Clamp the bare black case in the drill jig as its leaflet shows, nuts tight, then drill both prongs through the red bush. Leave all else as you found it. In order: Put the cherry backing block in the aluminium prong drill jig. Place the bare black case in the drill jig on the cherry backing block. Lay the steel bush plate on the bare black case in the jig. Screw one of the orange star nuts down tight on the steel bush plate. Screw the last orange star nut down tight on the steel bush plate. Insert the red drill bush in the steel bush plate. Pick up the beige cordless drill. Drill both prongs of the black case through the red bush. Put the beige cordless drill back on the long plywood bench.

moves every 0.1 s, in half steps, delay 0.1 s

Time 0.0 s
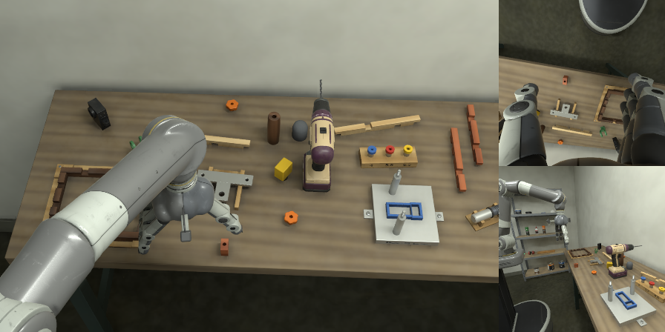C555 R468771398500600500400500492152t500408676i530590678m500590678r470590678e426678311

hold
Ri500503499r500503499
Ri500513494r500513494
Ri500520490r500520490
Ri500528483r500528483
Ri500521485r500521485
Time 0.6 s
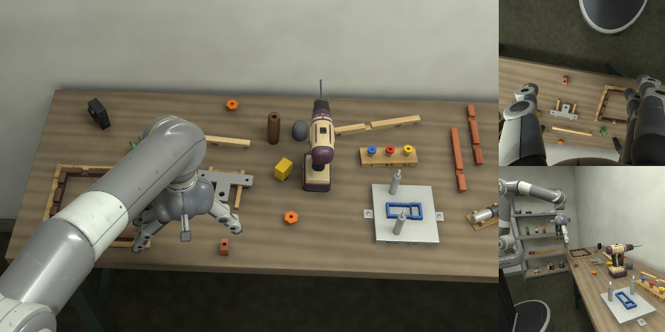C555 R468771398500600500400500492152t500408676i530602673m500590678r470602673e426678311

Ri500511491r500511491
Ri500505496r500505496
Ri500509492r500509492
Rt500501500i500507494m500499500r500507494
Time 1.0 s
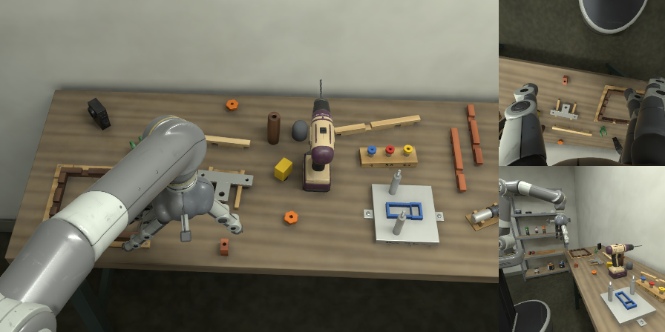C555 R468771398500600500400500492152t500407676i530619662m500590678r470619662e426678311

Rt500509500m500491500
Rt500512500m500488500
Rt500511499m500489499
Rt500509499m500490499
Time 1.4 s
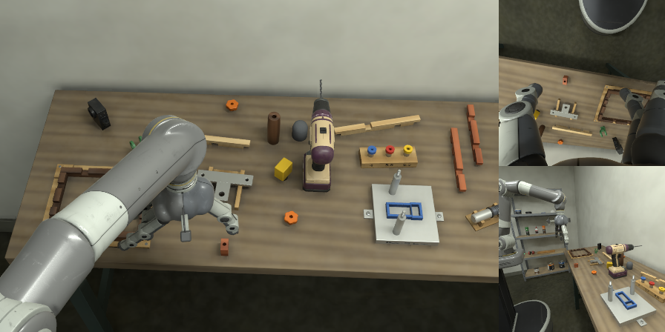C555 R468771398500600500400500492139t500417677i530625657m500580679r470625657e426678311

Rt500507500m500489500
Rt500507500m500488500
Rt500507500m500488500
Rt500507500m500488500
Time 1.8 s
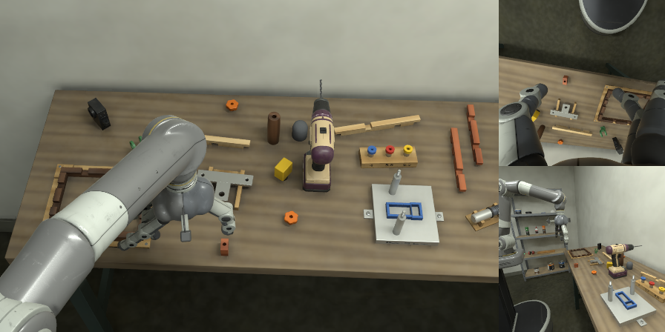C555 R468771398500600500400500492120t500425676i530625657m500568678r470625657e426678311

Rt500508500m500488500
Rt500508499m500488500
Rt500509500m500488500
Rt500509500m500488500
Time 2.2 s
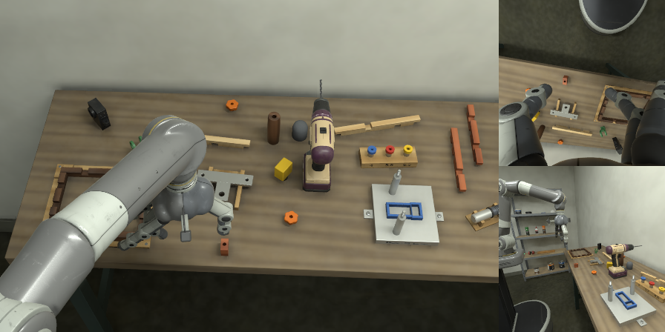C555 R468771398500600500400500492097t500433676i530625657m500553678r470625657e426678311

Rt500510500m500488500
Rt500510500m500488500
Rt500510500m500488500
Rt500509500m500495500
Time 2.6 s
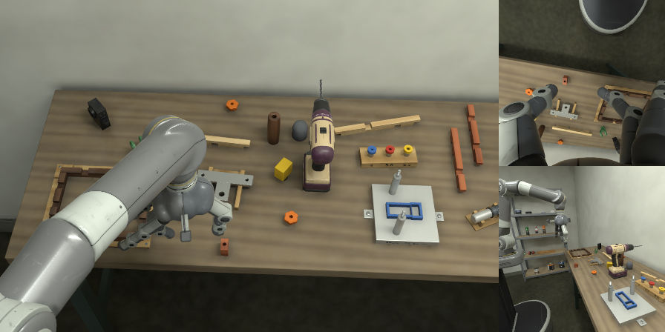C555 R468771398500600500400500492069t500445676i530625657m500537678r470625657e426678311

Rt500511500m500495500
Rt500512500m500497500
Rt500512500
Rt500512500
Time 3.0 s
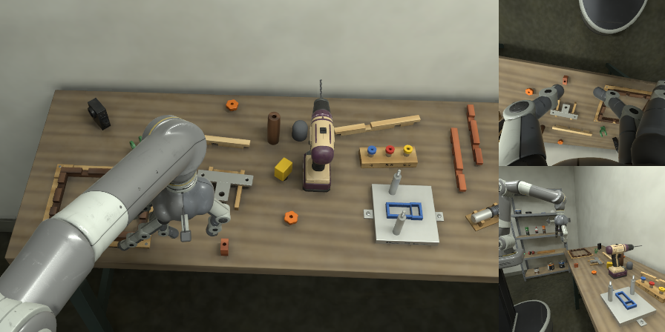C555 R468771398500600500400500492051t500457676i530625657m500531678r470625657e426678311

Rt500503499m500494499
Rt500509497i500497503m500484495r500497503
Rt500503499i500500499m500497499r500500499
Rt500509498i500498502m500493498r500498502
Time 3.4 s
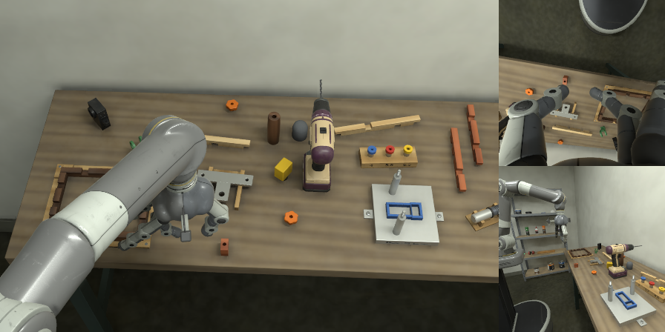C555 R468771398500600500400500492037t500464675i530624658m500524677r470624658e426678311

Rt500501501i500502498m500510503r500502498
hold
hold
Rt500499501i500503497r500503497
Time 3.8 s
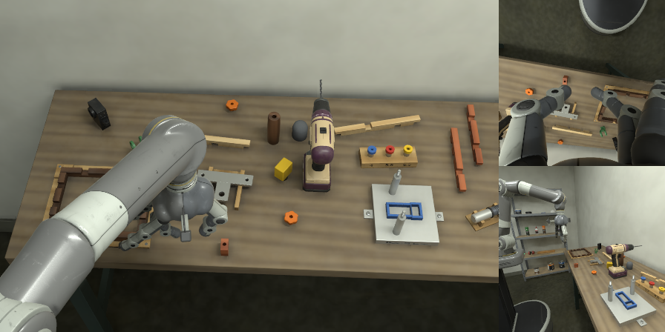C555 R468771398500600500400500492037t500468675i530622659m500528678r470622659e426678311

hold
B500500496
B500500484
B500500468
R504502498 B500500454
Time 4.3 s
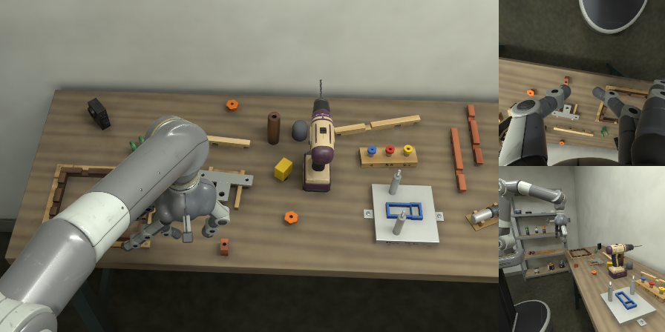C555 R470771397500600500400500494039t500468676i530622659m500530678r470622659e427678311

B500500443
B500500436
B500500432
B500500431
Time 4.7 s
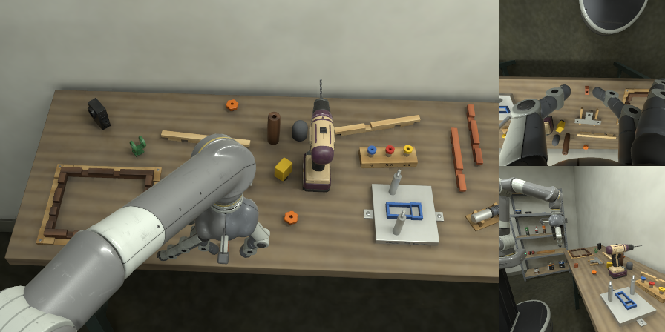C555 R491771386500600500401500511039t500468676i530622659m500530678r470622659e434678309

B500500435
B500500443
B500500454
B500500467
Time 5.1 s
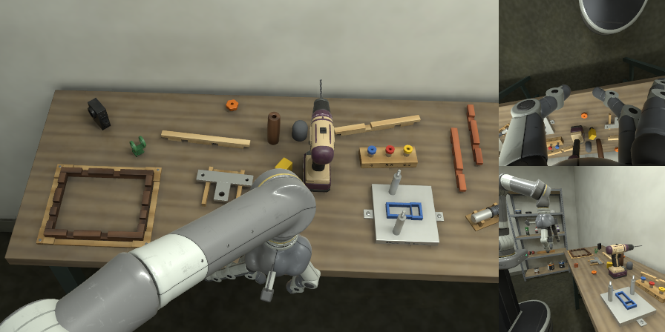C555 R512771369500600500405500530039t500468676i530622659m500530678r470622659e441678305

B500500482
R499498502 B503500492
R497498503 B512500489
B524500478
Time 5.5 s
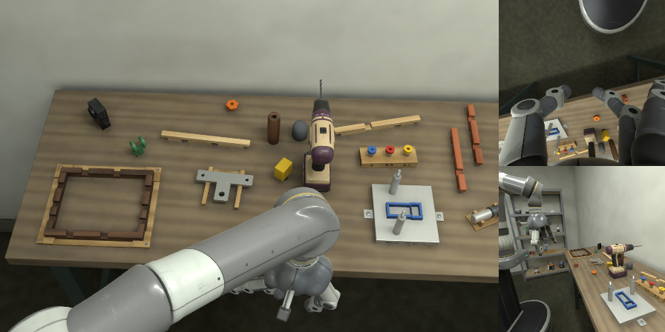C555 R518771362500600500407500536039t500468676i530622659m500530678r470622659e443678303

R503504503 B535499465
B545498454
B553497447
R503500500 B559497442
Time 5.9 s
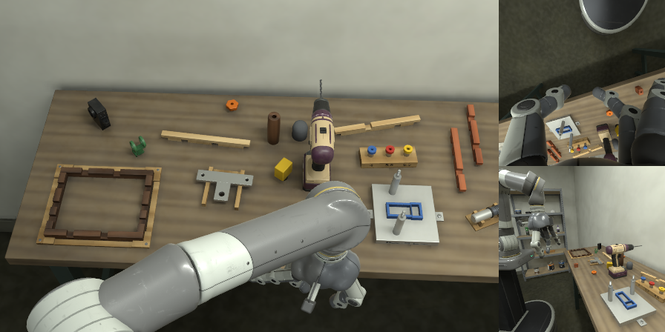C555 R533771365500600500411500546039t500468676i530622659m500530678r470622659e452678314

B561497440
B562497439
B559497441
B554497445
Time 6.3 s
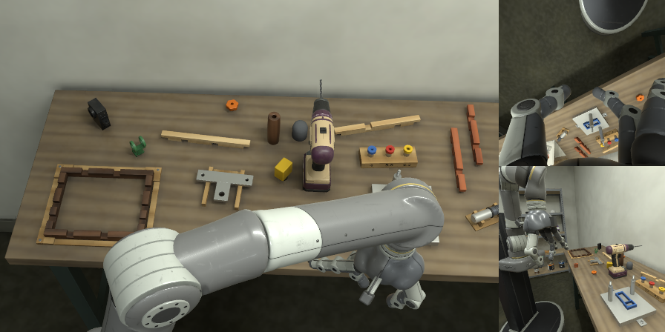C555 R557771366500600500420500560039t500468676i530622659m500530678r470622659e472678331

R498500499 B547498453
B537498464
B526499474
R498498499 B514499487
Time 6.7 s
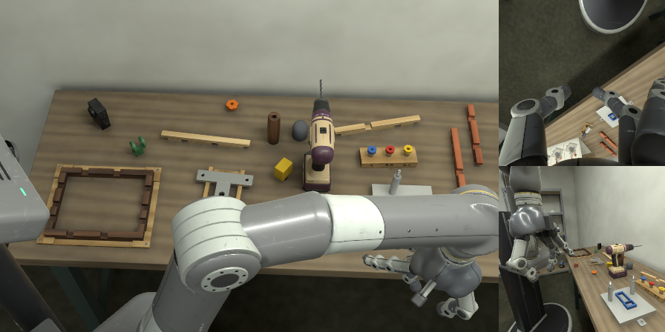C555 R582771363500600500431500573039t500468676i530622659m500530678r470622659e489678341

R496498502
R496498502
hold
hold
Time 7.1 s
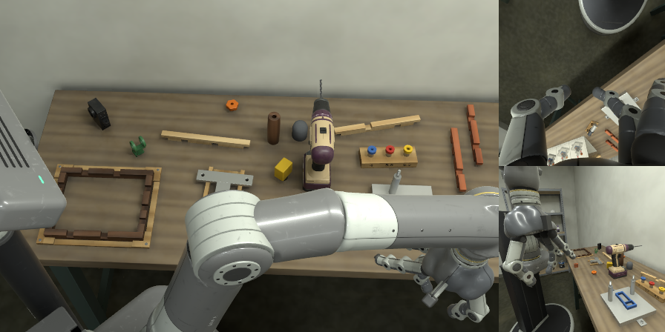C555 R585771362500600500433500574039t500468676i530622659m500530678r470622659e492678343

R458512522500490500500 B500500500
R413522542500480500500
R395524550500478500500
R399526551500478500500
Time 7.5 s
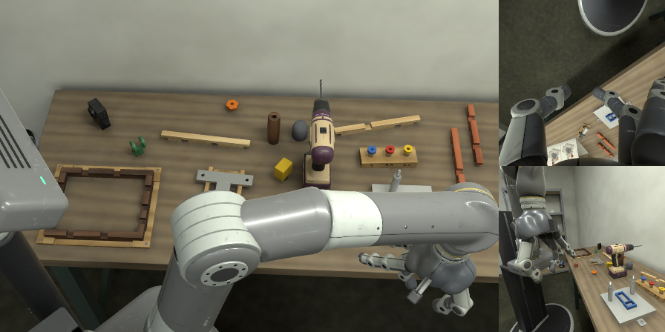C555 R579773366500600500429500570039t500468676i530622659m500530678r470622659e485676342

R403528549500478500500
R399526551500478503500
R398526550500478503500
R402528548500478500500
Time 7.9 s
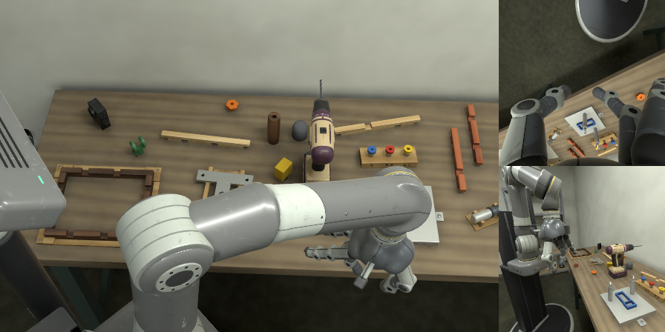C555 R554780378500600500417501555039t500468676i530622659m500530678r470622659e471674338

R402526548502476501500
R401526550500478503500
R402526551500478503500
R402528551502478501500
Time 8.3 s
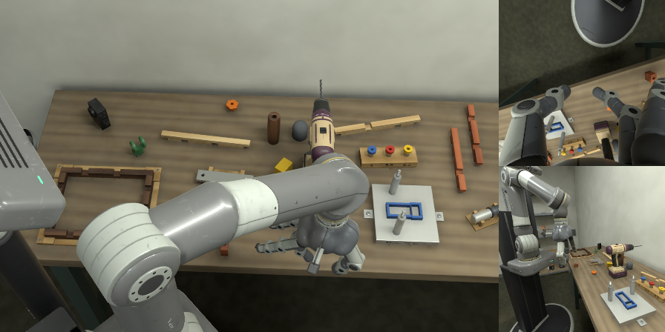C555 R531786389501600499408501540039t500468676i530622659m500530678r470622659e461674335

R402526548502478501500
R402526548502478501500
R401526550502476501500
R401526550500476503500
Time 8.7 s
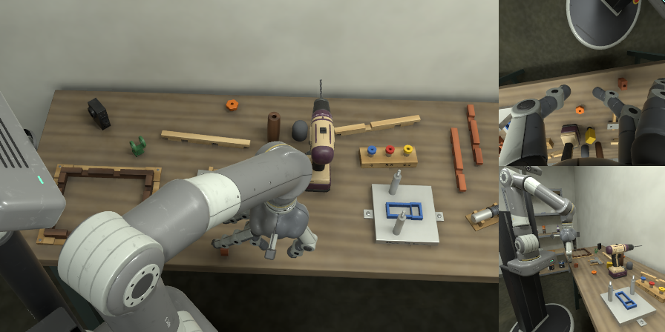C555 R512791399501600499403501526039t500468676i530622659m500530678r470622659e456674332

R402526551500478503500
R408530548503480503500
R433542533503484503500
R463550519
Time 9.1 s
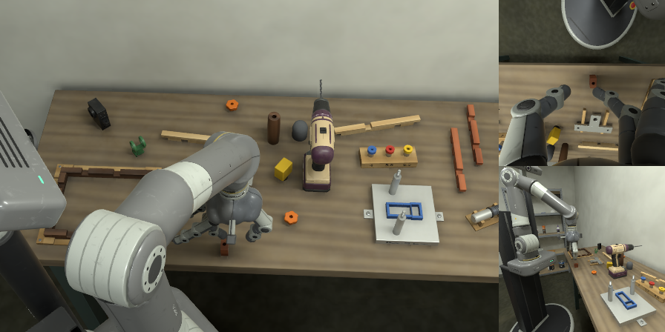C555 R487799411501600499400501507039t500468676i530622659m500530678r470622659e458674334

R487534510500496503500
R497512503
hold
hold
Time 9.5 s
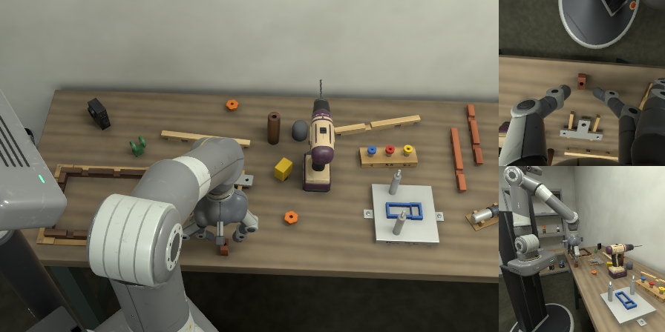C555 R482806414500600499400500502039t500468676i530622659m500530678r470622659e463674340

hold
hold
R503524500t500508500i500502498m500491500r500502498
R503546500t500512500m500488500
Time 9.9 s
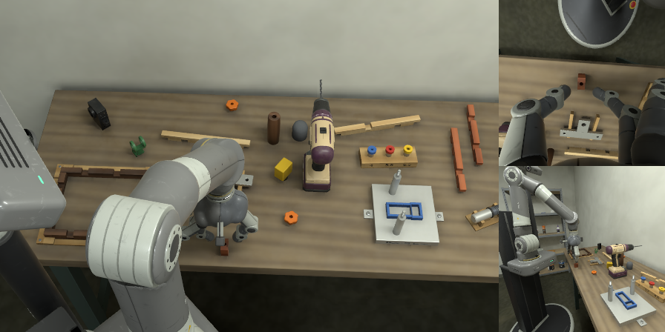C555 R482806414500600500400500502039t500468676i530622659m500530678r470622659e463674340

R502546501t500512500m500488500
R500532500t500512500i500503497m500489500r500503497
R498518499t500506498i500502498m500491497r500502498
R500510500t500512495i500499500m500480491r500499500
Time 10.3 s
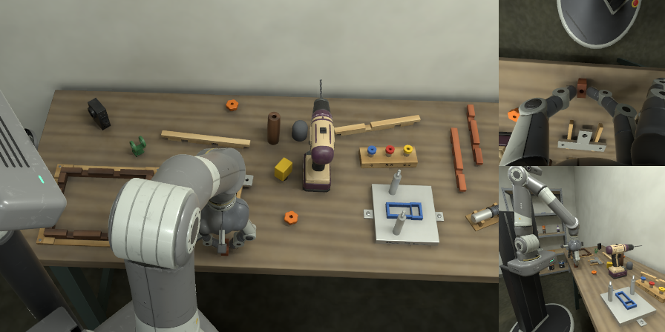C555 R483815414500600499400500502015t500480676i530621660m500518679r470621660e469675347

Rt500519491i500496503m500469484r500496503
Rt500520491i500494505m500469484r500494505
Rt500520491i500495504m500468484r500495504
Ri500496503r500496503
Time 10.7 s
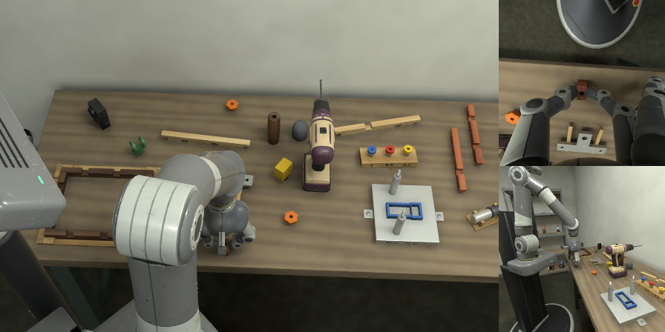C555 R483816414500600500400500502011t500482675i530613666m500516677r470613666e469675347

hold
Ri500497502r500497502
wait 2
R507456501
R519416503i500499501r500499501
R550430508
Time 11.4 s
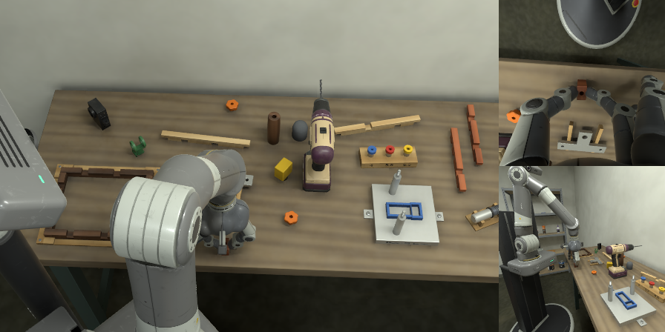C555 R483812414500600500400500502011t500482675i530608670m500515677r470608670e467674344

R587466518
R607488525
R607494522500502500500
R607498522
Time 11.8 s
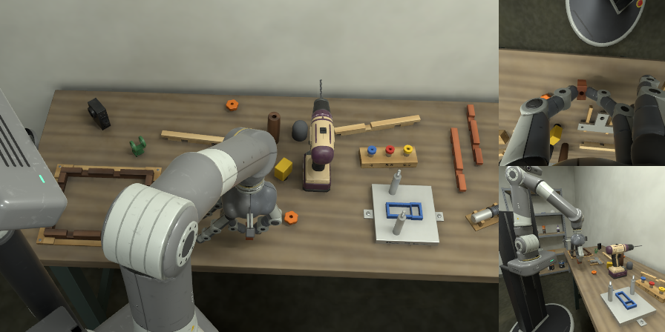C555 R500802417499600500400499502011t500482675i530606672m500515677r470606672e469674344

R608498523
R608498523
R608498521500500497500
R605498521e566520527
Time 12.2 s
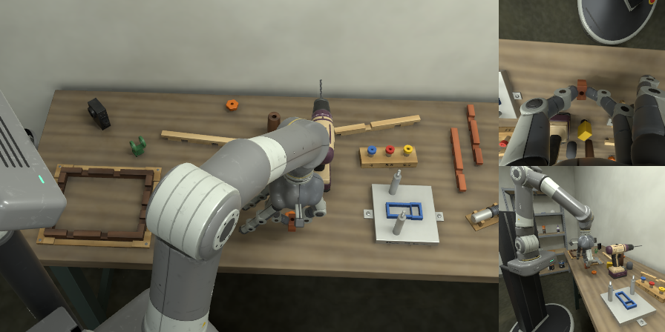C555 R524802422499600500400499503011t500482675i530606672m500515677r470606672e482677353

R607498522
R608498521
R605498521
R606498524
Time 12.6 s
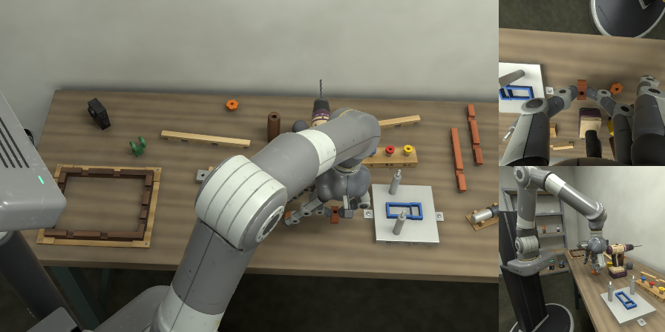C555 R548801427499600499400499503011t500482675i530606672m500515677r470606672e497682359

R607498522
R607498522
R606498524
R605500521
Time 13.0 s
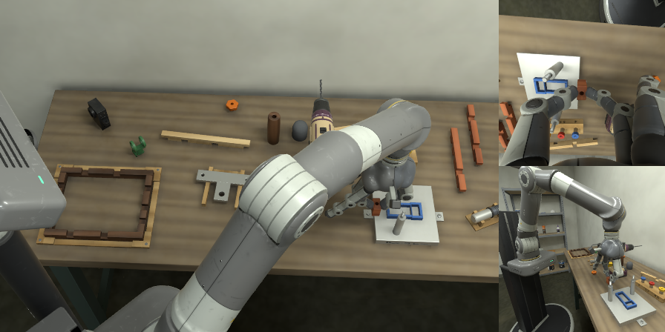C555 R572801432499600499400499503011t500482675i530606672m500515677r470606672e512691366

R601504520500502497500
R571524515
R536542510501500498500
R515530504
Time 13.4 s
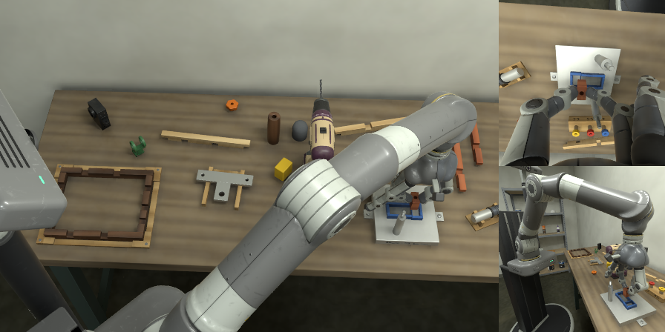C555 R592803436499600499400499504011t500482675i530606672m500515677r470606672e525703372

hold
hold
hold
R501504496500502500500
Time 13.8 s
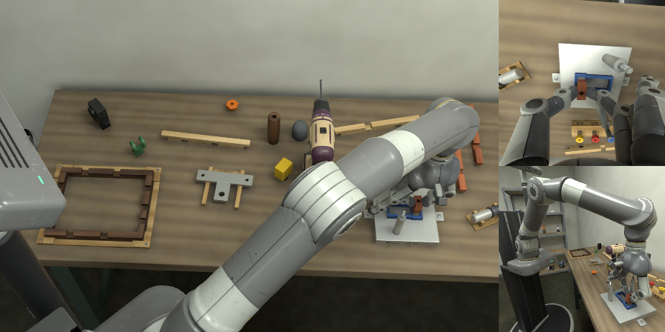C555 R594807437500600499400500504011t500482675i530606672m500515677r470606672e527706373

R502508494500502503500
R501510496
R500510500
R499508502
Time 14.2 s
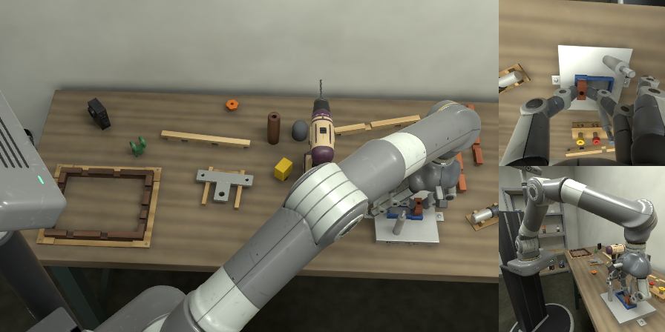C555 R595808436499600499400499505011t500482675i530606672m500515677r470606672e527706373

R500510500
R501512498
R500510500
R500506500
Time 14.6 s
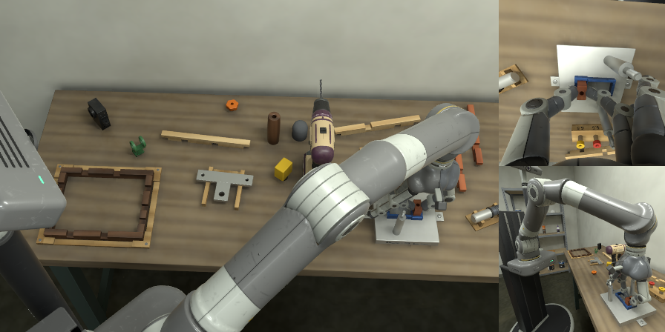C555 R595811436499600499400499505011t500482675i530606672m500515677r470606672e528707373

R500504500
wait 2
Rt500510496m500483493
R500500500t500499500i500501500m500499500r500501500
Rt500498500m500501500
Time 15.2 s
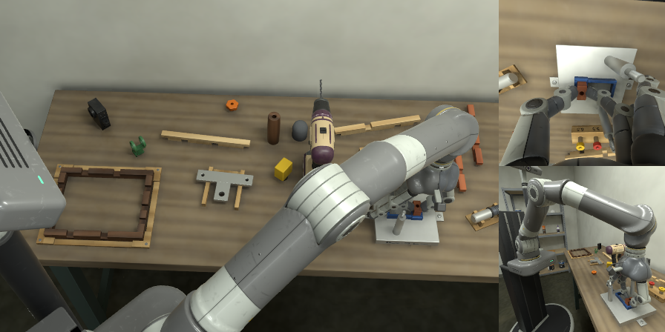C555 R595811436499600499400499505011t500482675i530606672m500516677r470606672e528707373

R500498500t500498500m500502500
Rt500497500i500500501m500503500r500500501
R500496500t500492500i500505497m500509500r500505497
R500488500t500483500i500511492m500517500r500511492
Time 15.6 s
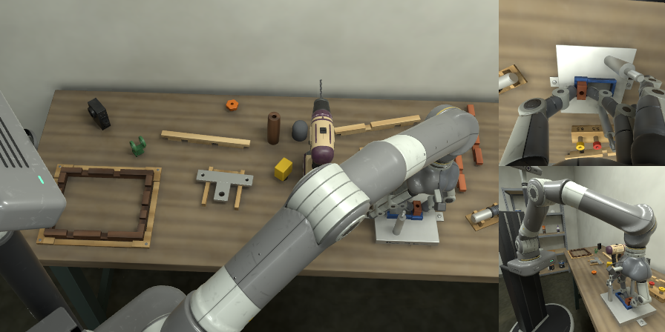C555 R595811436499600499400499505018t500478675i530607671m500519678r470607671e528707373

R500474500t500477500i500509494m500523500r500509494
R496448502500502500500t500479500i500512490m500521500r500512490
R489424504500504500500t500486500i500509492r500509492
R477408509500506500500i500508493r500508493
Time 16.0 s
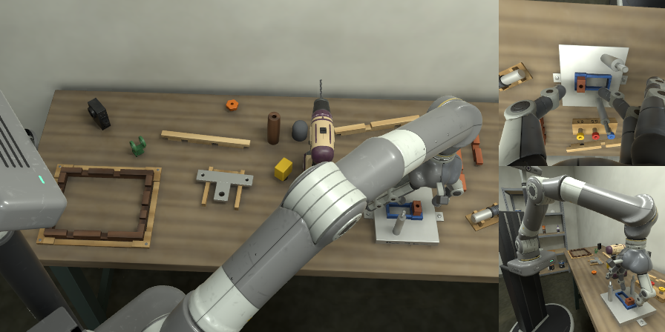C555 R594803436499600500400499506063t500456676i530616664m500543678r470616664e526705372

R466402516500506500500i500506495r500506495
R452408523501508498500i500504497r500504497
R437416528503510500500
R422428534502510501500
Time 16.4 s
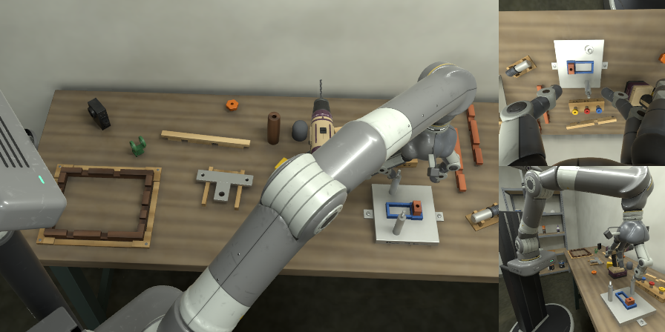C555 R585782441500600501401500511071t500452676i530625657m500546678r470625657e518697371

R417440537500510500500
R410450539500510500500
R404458539503510500500
R403466541503512500500
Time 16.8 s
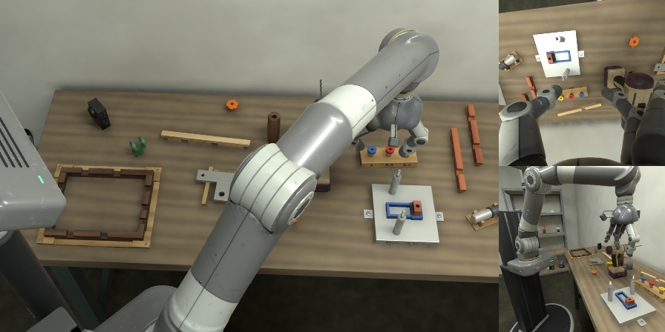C555 R566769449501600502402500519072t500452676i530625657m500546678r470625657e506690370

R400474541500512500500
R399482543501512498500
R399486543503512500500
R397490539503512500500
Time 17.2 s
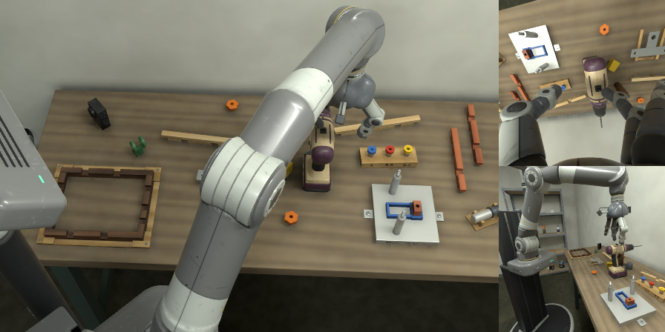C555 R543763458503600504404501529072t500452676i530625657m500546678r470625657e496685369

R398494540503514500500
R396498540503514500500
R396500540503512500500
R396504540503512500500
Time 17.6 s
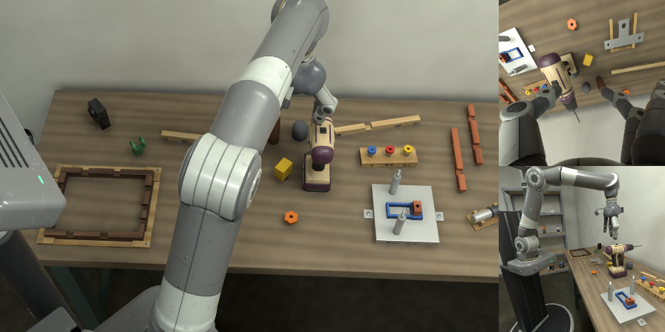C555 R520762467504600506408501539072t500452676i530625657m500546678r470625657e488683370

R397508539504514498500
R397512539504514498500
R395512537503514500500
R397514539503514500500
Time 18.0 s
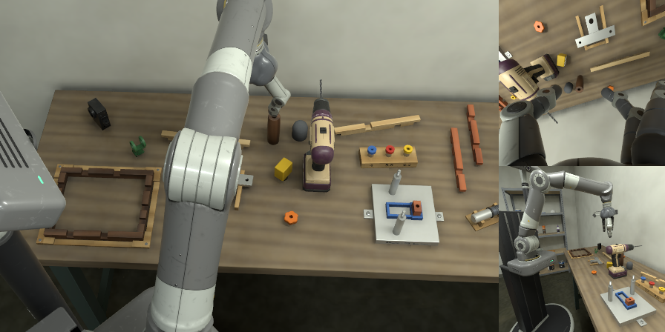C555 R497764476506600507413502549072t500452676i530625657m500546678r470625657e482683373

R397516539504512498500
R397518536504512498500
R395520535503512500500
R397522536503512500500
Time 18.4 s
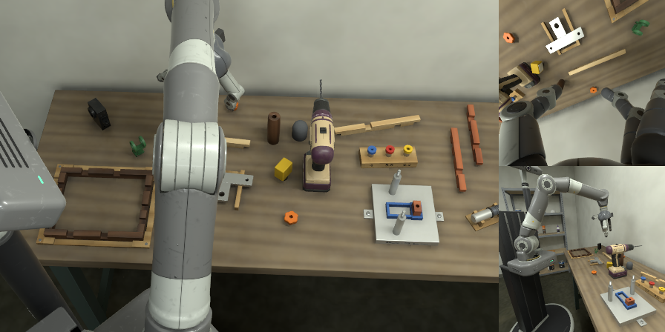C555 R473768484508599508419502558072t500452676i530625657m500546678r470625657e476685380

R398524534504512498500
R398526534504512498500
R396528533504510501500
R399530533504510501500
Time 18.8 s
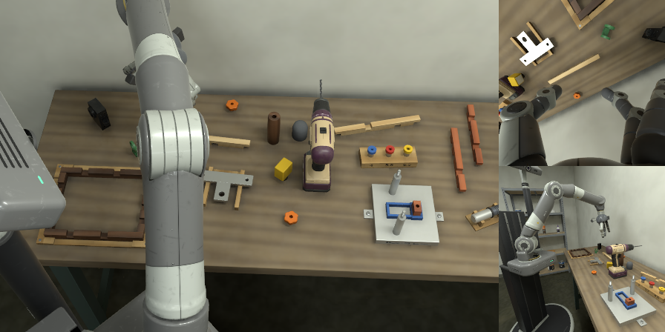C555 R450774492510599509425502566072t500452676i530625657m500546678r470625657e469691390

R399532533504510498500
R398534531503510500500
R400536531503510500500
R403538531503508500500
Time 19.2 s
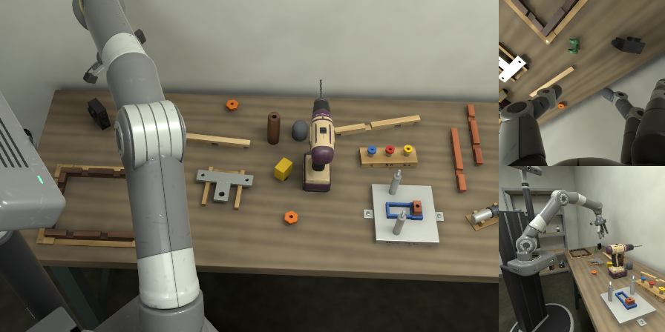C555 R430780499512599510430501572072t500452676i530625657m500546678r470625657e458699401

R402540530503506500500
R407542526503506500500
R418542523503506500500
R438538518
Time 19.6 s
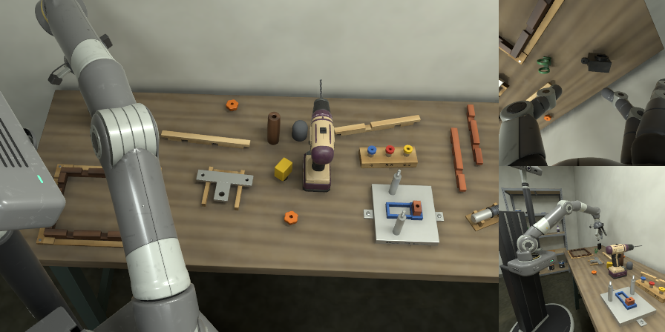C555 R406790506513599510435501576072t500452676i530625657m500546678r470625657e444713411

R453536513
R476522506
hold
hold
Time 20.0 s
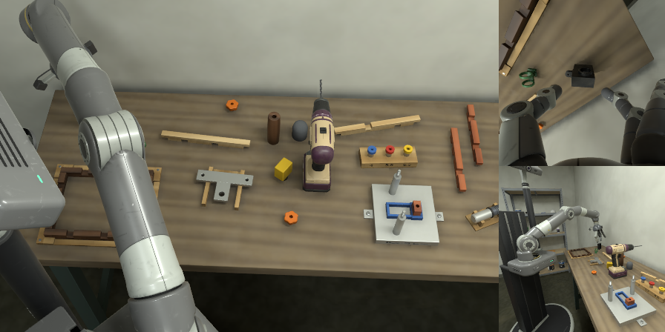C555 R398797508514599510436501577072t500452676i530625657m500546678r470625657e436723415

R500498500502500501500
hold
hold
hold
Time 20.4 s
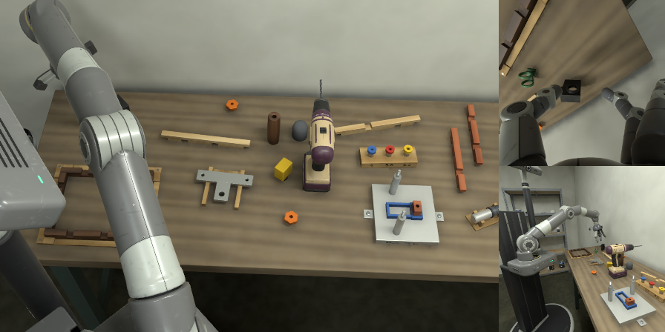C555 R398797508513599511436500577072t500452676i530625657m500546678r470625657e437722415

R508490491500524500500
R515484482500550500500
R515486479500560500500
R514494480500562500500
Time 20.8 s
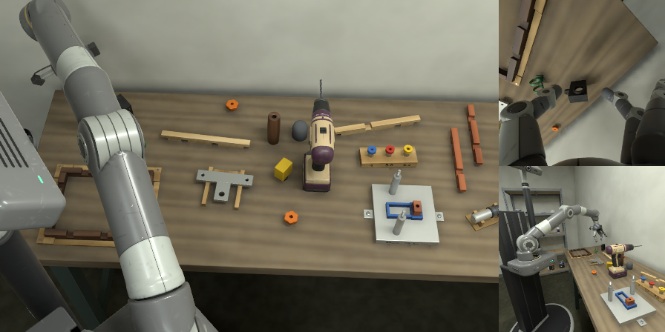C555 R400794506515599508457500590072t500452676i530625657m500546678r470625657e436721414

R514500483498562499500
R516500484498562499500
R516500484500562500500
R514500486500562500500
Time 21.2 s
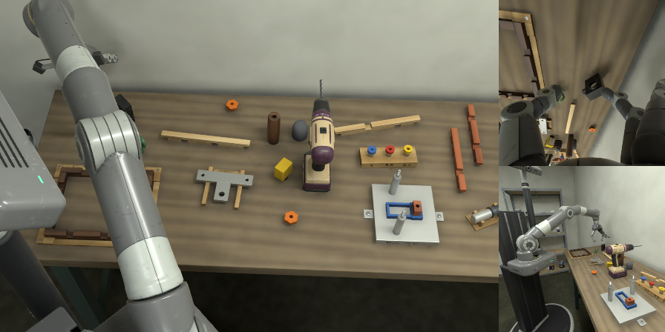C555 R403794502517598500499500600072t500452676i530625657m500546678r470625657e435722414

R515500489500564500500
R515502489500564500500
R516502490499562502500
R518500491499562502500
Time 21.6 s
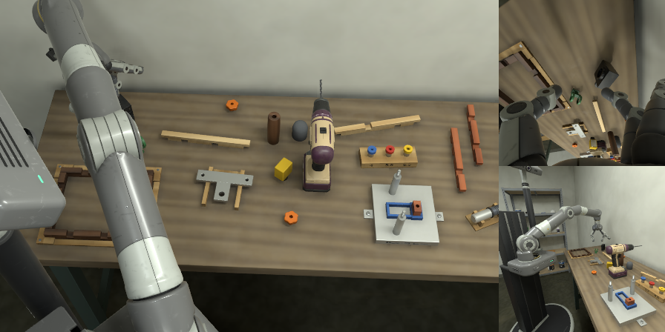C555 R406794499515599492547499588072t500452676i530625657m500546678r470625657e436723414

R519502495498562499500
R520502498498562499500
R516500506500562500500
R515498510500562500500
